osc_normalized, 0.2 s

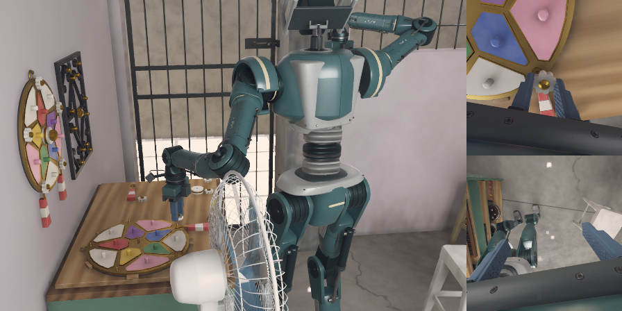R 284 -304 455, 0 0 -100, 0 -100 0, 110. L 131 454 69, 1 0 -100, 71 -71 1, 30. Base. Camera -1118 867 753, 84 -42 -34, -45 -89 -1

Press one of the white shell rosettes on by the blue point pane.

[0.000, 0.000, 0.000, 0.000, 0.000, 0.000, -1.00, -0.036, 0.023, -0.041, 0.009, 0.003, 0.029, 1.00, 0.000, 0.000, 0.000]
